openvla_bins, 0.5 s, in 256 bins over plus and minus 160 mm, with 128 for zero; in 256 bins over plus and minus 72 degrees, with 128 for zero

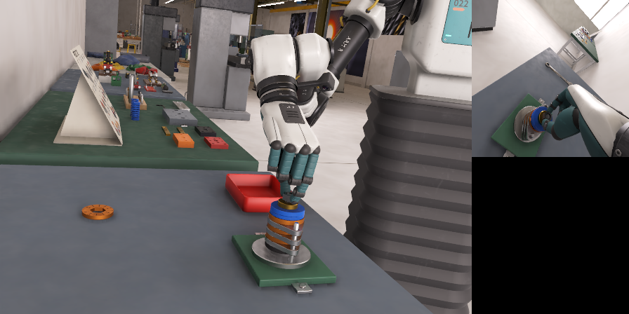R 85 55 690, -13 96 25, 37 28 -89, 5, tips 15 32 124, 15 61 125, 7 44 65, -10 40 58, -21 40 52. Base. Camera 333, 11 -96 -25

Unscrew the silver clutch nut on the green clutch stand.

129 128 128 138 44 105 0 128 130 127 129 127 127 128 129 128 128 129 127 128 129 127 128 128 128
